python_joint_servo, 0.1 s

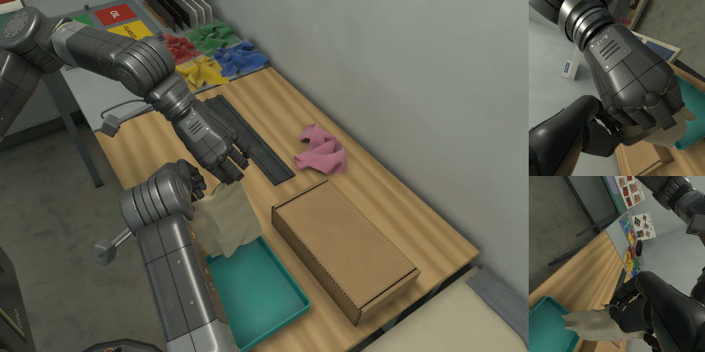R joints 115 44 -81 120 100 -58 -16, 402 -34 263, 43 4 -90, -1 100 4, 0, tips 16 43 122, 21 58 126, 4 55 125, -13 50 122, -28 52 109. L joints 123 26 -91 95 109 -54 -27, 485 -34 303, 43 -3 -90, 1 100 -3, 0, tips 16 -44 122, 20 -58 126, 4 -57 125, -13 -52 122, -28 -53 109. Torso joints 255. Base. Camera 283 -467 841, 35 55 -76, 84 -54 0
right.servo_j([2.001, 0.760, -1.420, 2.098, 1.738, -1.016, -0.276])
right.gripper.move(0.000)
right.move_thumb(0.016, 0.043, 0.122)
right.move_index(0.021, 0.058, 0.126)
right.move_middle(0.004, 0.055, 0.125)
right.move_ring(-0.013, 0.050, 0.122)
right.move_little(-0.028, 0.052, 0.109)
left.servo_j([2.143, 0.458, -1.595, 1.650, 1.908, -0.945, -0.469])
left.gripper.move(0.000)
left.move_thumb(0.016, -0.044, 0.122)
left.move_index(0.020, -0.058, 0.126)
left.move_middle(0.004, -0.057, 0.125)
left.move_ring(-0.013, -0.052, 0.122)
left.move_little(-0.028, -0.053, 0.109)
torso.move(0.255)
base.move(0.000, 0.000, 0.000)

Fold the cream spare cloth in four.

right.servo_j([2.002, 0.760, -1.420, 2.107, 1.723, -1.009, -0.267])
right.move_thumb(0.016, 0.046, 0.121)
right.move_index(0.021, 0.052, 0.124)
right.move_middle(0.004, 0.055, 0.124)
right.move_ring(-0.013, 0.056, 0.122)
right.move_little(-0.028, 0.057, 0.109)
left.servo_j([2.145, 0.463, -1.597, 1.660, 1.899, -0.939, -0.465])
left.move_thumb(0.019, -0.068, 0.109)
left.move_index(0.019, -0.040, 0.118)
left.move_middle(0.005, -0.049, 0.121)
left.move_little(-0.028, -0.054, 0.109)
